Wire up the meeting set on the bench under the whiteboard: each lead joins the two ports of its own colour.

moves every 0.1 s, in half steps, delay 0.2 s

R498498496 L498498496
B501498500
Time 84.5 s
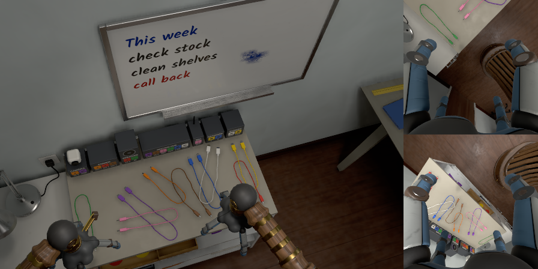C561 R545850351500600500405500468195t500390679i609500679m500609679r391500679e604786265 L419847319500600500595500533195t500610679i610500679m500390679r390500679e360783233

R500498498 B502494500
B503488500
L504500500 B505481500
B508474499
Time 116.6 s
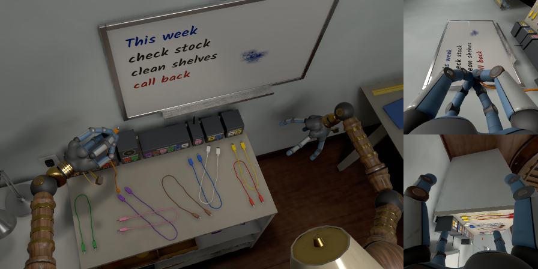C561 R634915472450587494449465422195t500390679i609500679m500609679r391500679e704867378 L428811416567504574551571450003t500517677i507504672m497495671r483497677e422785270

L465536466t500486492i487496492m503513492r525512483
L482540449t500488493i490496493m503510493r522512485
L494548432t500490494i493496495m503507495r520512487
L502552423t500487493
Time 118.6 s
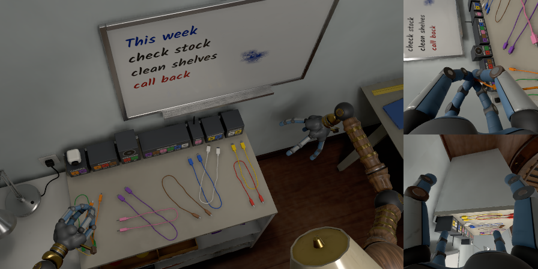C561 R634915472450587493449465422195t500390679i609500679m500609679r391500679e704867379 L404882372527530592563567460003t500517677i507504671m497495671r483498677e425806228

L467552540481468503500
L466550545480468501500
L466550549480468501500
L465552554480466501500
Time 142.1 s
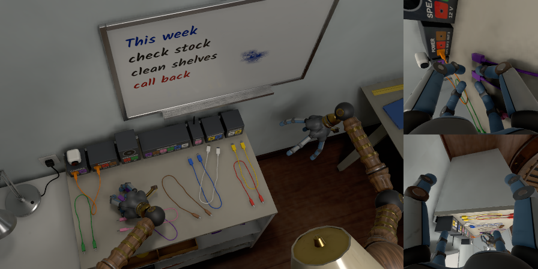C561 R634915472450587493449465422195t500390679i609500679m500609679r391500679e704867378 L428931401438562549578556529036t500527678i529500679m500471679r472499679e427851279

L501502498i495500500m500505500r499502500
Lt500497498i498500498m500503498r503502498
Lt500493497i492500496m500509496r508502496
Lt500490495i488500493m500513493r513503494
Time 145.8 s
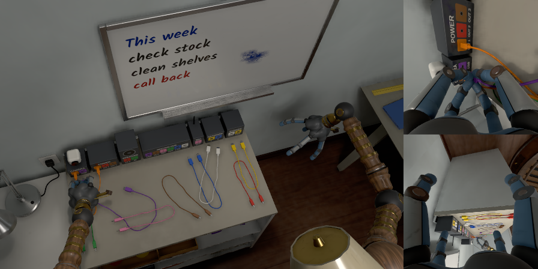C561 R634915472450587493449465422195t500390679i609500679m500609679r391500679e704867378 L387923413477561575582554482005t500518677i508504671m497494671r480494677e420821275

L494500530501496496500t500487492r518514490
L493502534501496496500
L492500529502494497500t500487493i494496497m503506497r519506490
L496498519
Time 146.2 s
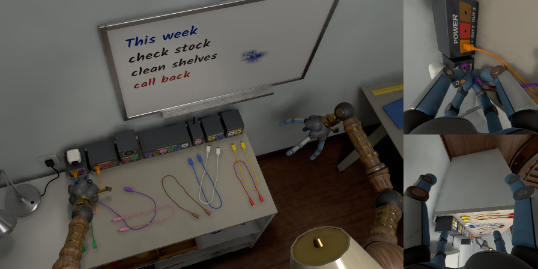C561 R634915472450587493449465422195t500390679i609500679m500609679r391500679e704867378 L385924420476562575584551484005t500518677i508504671m497494671r480494677e420821281

L498496513t500486492i492496495m503507495r520506488
L499498509t500484491i489497493m503511493r523507486
L498498506t500482489i486497491m503514491r526507484
L499498504t500481489i485497490m503515490r527507483
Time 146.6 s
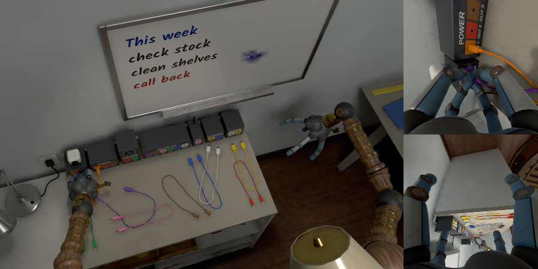C561 R634915472450587493449465422195t500390679i609500679m500609679r391500679e704867378 L384924422476561575585551486004t500517677i507503671m497494671r480492677e421822285

L499498504
L499498504
L498498506
hold
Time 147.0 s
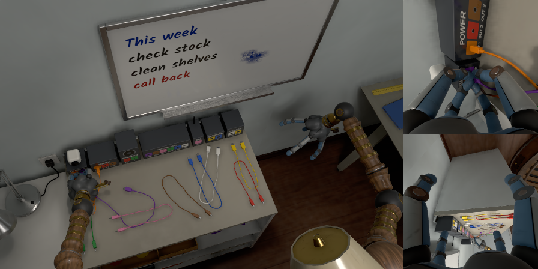C561 R634915472450587493449465422195t500390679i609500679m500609679r391500679e704867378 L384924423476562575585551486003t500517677i507504671m497495671r482491676e421822286

hold
hold
L501500491503500500500
L505498482505500496500
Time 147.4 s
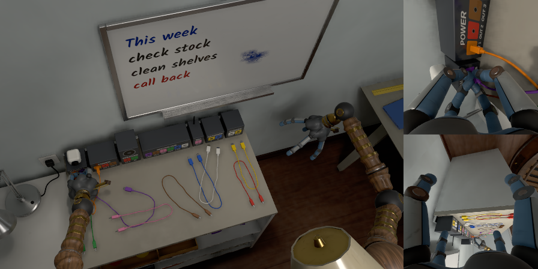C561 R634915472450587493449465422195t500390679i609500679m500609679r391500679e704867378 L384924423476561575585551486003t500517677i507504671m497495671r482491676e421821286

L506502477514496490500
L506502477522492486500
L501500484518494488500
L501496491511498495500
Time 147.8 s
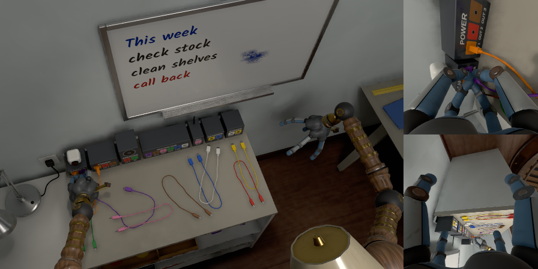C561 R634915472450587493449465422195t500390679i609500679m500609679r391500679e704867378 L385924420477556579589546493003t500517677i507504671m497494671r482491676e421832276

Lt500483490i488496492m503512493r523509486
Lt500487492i493496496m503506496r518509490
hold
hold
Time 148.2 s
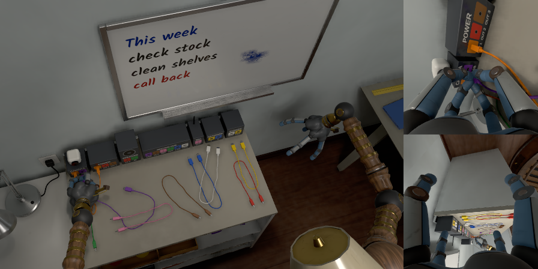C561 R634915472450587493449465422195t500390679i609500679m500609679r391500679e704867378 L385924419477553582590544496003t500517678i508504672m498494671r482491676e422836272

hold
hold
L502500504501500506500
L501500508502502511500
L499498512
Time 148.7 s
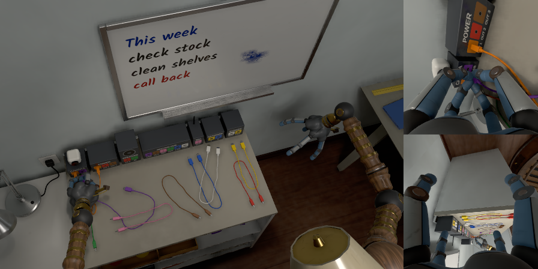C561 R634915472450587493449465422195t500390679i609500679m500609679r391500679e704867378 L385924419477553582589545496003t500517677i508504672m498494671r482491676e422838272

L498498510
L499496509
L498496506t500484491i489496493m502510494r521509488
L499498504t500482489i487496491m502513492r524509485
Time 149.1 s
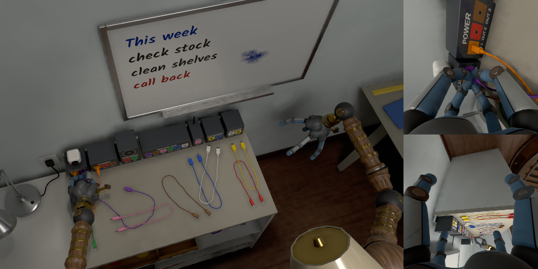C561 R634915472450587493449465422195t500390679i609500679m500609679r391500679e704867378 L384924422475551582587549496003t500517677i508504672m498494671r482491676e423840273

L501498506t500480488i484496489m502515490r527509483
L501498506
L499498504
L500498503i483497489m502514490
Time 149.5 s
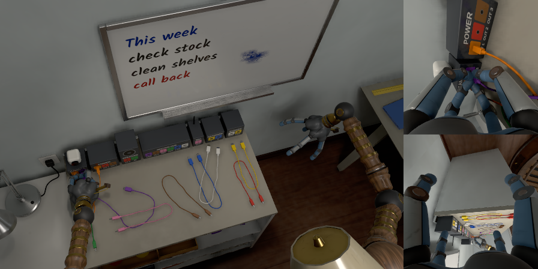C561 R634915472450587493449465422195t500390679i609500679m500609679r391500679e704867378 L384924423475551582587548496000t500515677i508504671m498495671r483491676e423840274

hold
L500498500t500502502i508497507m502488508r499508503
hold
Lt500501501i507497505m501491506r499506501
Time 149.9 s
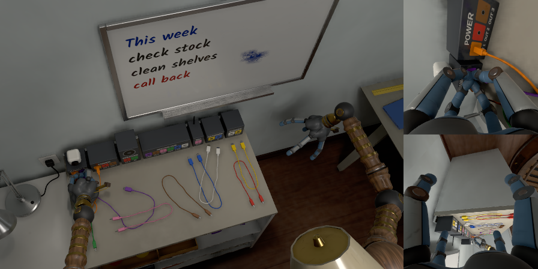C561 R634915472450587493449465422195t500390679i609500679m500609679r391500679e704867378 L384924424475551582587549496001t500514677i509503673m499494672r484494676e423839275

Lt500491495i490499494m500510494r512501493
Lt500501501i501499501m500499501r500501501
hold
Lt500505502i505500503m500494503r495500503
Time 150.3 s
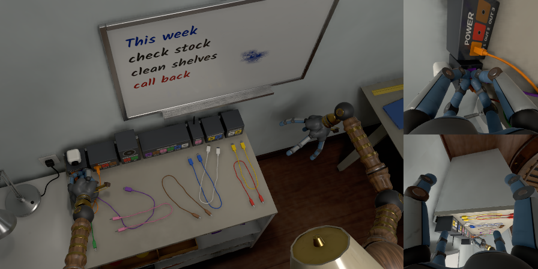C561 R634915472450587493449465422195t500390679i609500679m500609679r391500679e704867378 L384924424475551582587549496004t500512677i512500676m500489676r487500676e423840275

L512488494500496500500t500509500i509500501m500490501r490500501
L528474485499490502500t500513500i513500500m500486500r483500500e497498483
L545468480498482503500t500513500i514500500m500486500e500508476
L560470481496476502500r491500501e506526477
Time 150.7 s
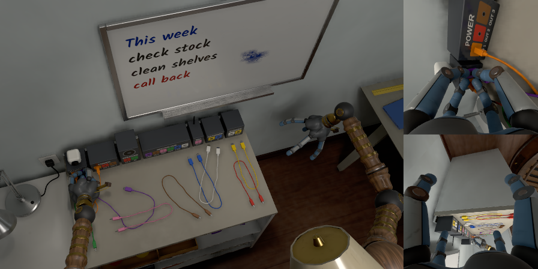C561 R634915472450587493449465422195t500390679i609500679m500609679r391500679e704867378 L387921422471552580587549500029t500525678i523500678m500476678r474500678e423839272

L573476483494472501500m500495501r497500501e511540491
L579480485493468503500e514544508
L580482487493466503500e518546527
L580486487493466503500e520542545
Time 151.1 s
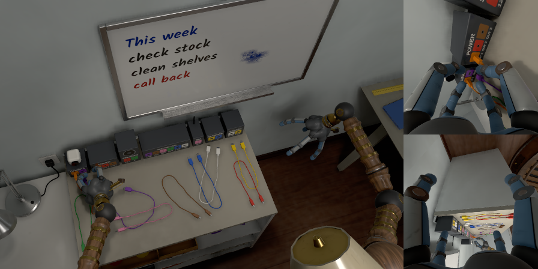C561 R634915472450587493449465422195t500390679i609500679m500609679r391500679e704867378 L401917418455554571585551515042t500531678i531500679m500469679r468500679e425846268

L580490487494464501500e520540558
L580494490494464501500e524540570
L577496491493464503500e529538581
L577500491493464500500e534538587
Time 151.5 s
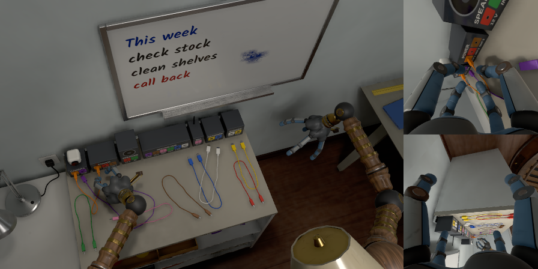C561 R634915472450587493449465422195t500390679i609500679m500609679r391500679e704867378 L419914414437557553577553536042t500531678i531500679m500469679r469500679e429855278

L577504491493464500500e540538589
L575508491491466499500e546538591
L569514492491466499500e550536589
L565520491493466500500e554536584
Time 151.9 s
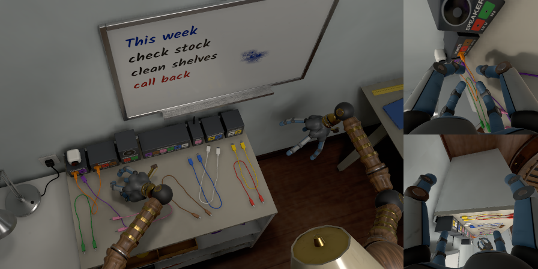C561 R634915472450587493449465422195t500390679i609500679m500609679r391500679e704867378 L433915412427559534568554550042t500531678i531500679m500469679r469500679e437862295

L549526496496474499500e549532566
L528532498496482499500e537524541
L510526497498490499500e524516524
L504514498498496499500
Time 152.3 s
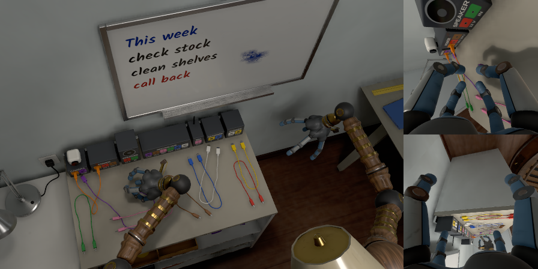C561 R634915472450587493449465422195t500390679i609500679m500609679r391500679e704867378 L444921410423561516557556561042t500531679i531500679m500469679r469500679e446869308

L501506498
L500502497500500500500
L500500497
hold
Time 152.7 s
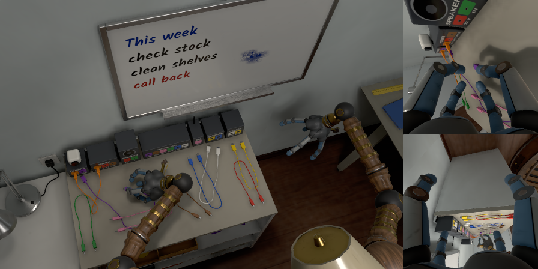C561 R634915472450587493449465422195t500390679i609500679m500609679r391500679e704867378 L444922410422561515556556561042t500531679i531500679m500469679r469500679e447870309

hold
L487506501
L468518504
L461526504
L466530503e500500497
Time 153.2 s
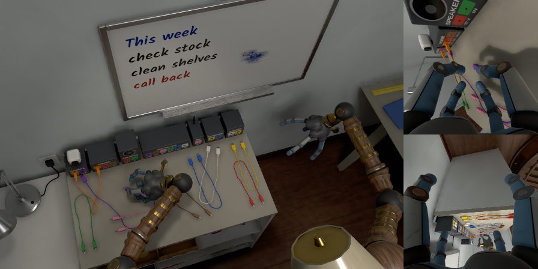C561 R634915472450587493449465422195t500390679i609500679m500609679r391500679e704867378 L442924411422561515556556561042t500531679i531500679m500469679r469500679e447871308

L479526502
L490520500
L498512496
L500504497m500501500r501501500
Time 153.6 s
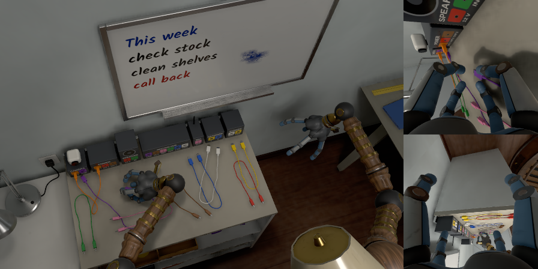C561 R634915472450587493449465422195t500390679i609500679m500609679r391500679e704867378 L436930412422561515556556561042t500531678i531500679m500469679r469499679e447871307

Lt500495501i494500500m500506500r505501500
L498504499t500491501i489500500m500511500
L498504499t500494501m500505500r504501500
L500504497t500495500i494500500m500506500r504501500
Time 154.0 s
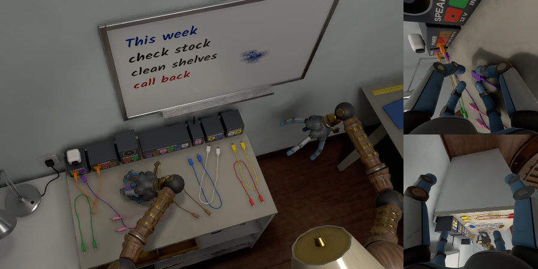C561 R634915472450587493449465422195t500390679i609500679m500609679r391500679e704867378 L436931412423561515556556561036t500527679i529500679m500472679r473499679e448872307

Lt500498499i498500498m500503498r503502499
Lt500495497i494500496m500509496r508503496
L498502499t500492495i489500493m500513493r513503493
Li490500494m500511494
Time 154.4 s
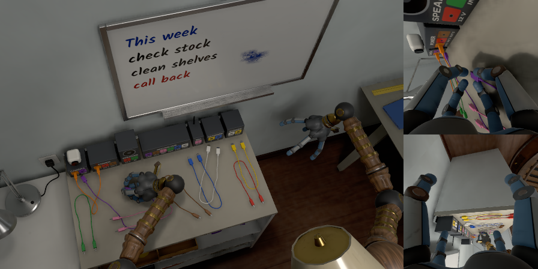C561 R634915472450587493449465422195t500390679i609500679m500609679r391500679e704867378 L436932412423561515556556561022t500522679i520500677m500480677r477497678e448872307

Li494500498m500506497r510505496
Lt500497499i503500502m500497502r504507499
L500494497i505499503m501495503r503508499
L500488497
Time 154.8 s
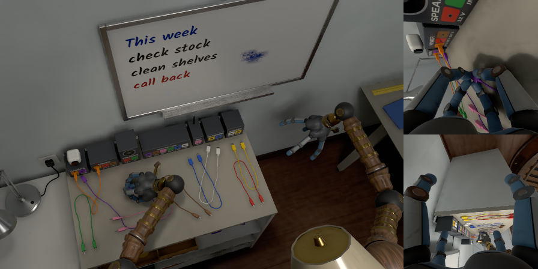C561 R634915472450587493449465422195t500390679i609500679m500609679r391500679e704867378 L436932412423561515556556561011t500520677i512501673m499489673r479495677e448872307

L500482497
L500476497e494488505
L498472499e493486507
L498472499e495490507
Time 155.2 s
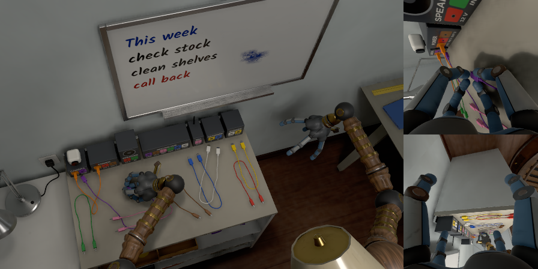C561 R634915472450587493449465422195t500390679i609500679m500609679r391500679e704867378 L436929412423561515556556561017t500521678i516500676m500485676r477498678e447871307

L500480497e498494506
L500488497e501496506
Le501498506
hold
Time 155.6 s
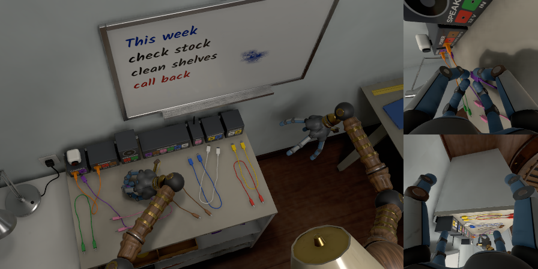C561 R634915472450587493449465422195t500390679i609500679m500609679r391500679e704867378 L436925412423561515556556561017t500521679i516500676m500484676r477498678e446869307

hold
hold
L500494497
L500474497500506500500t500493496i496500498m500504498r509506495
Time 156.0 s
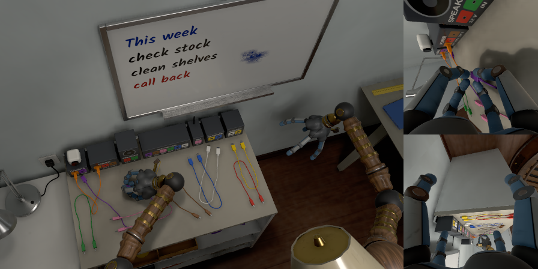C561 R634915472450587493449465422195t500390679i609500679m500609679r391500679e704867378 L436924412423561515556556561017t500521679i516500676m500484676r477498678e445869307

L500450497500512500500t500491495i493500496m500507496r513506493
L501434496501516498500i493500496m500507496e469466481
L500424493501520498500e464456475
L500412493500526500500t500490495i494499497m501506497r515508492e461452468
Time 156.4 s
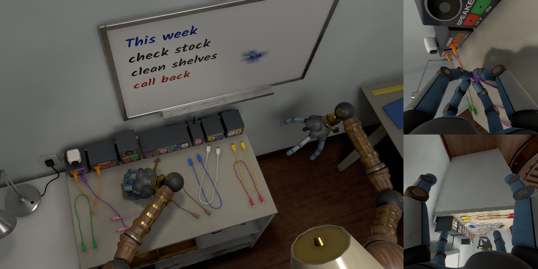C561 R634915472450586493449464422195t500390679i609500679m500609679r391500679e704867378 L436913412425562523562555555011t500520678i512501673m499489673r478497677e441865304

L500402493500530500500t500491495i496499498m501504498r513508493e459448461
L503400492500532500500t500489494i494499496m501506496r516508491e458444456
L503402492500534500500t500487493i492498495m502508495r519509490e462442454
L501404491502536501500t500485492i489498493m502511493r522509487e465442449
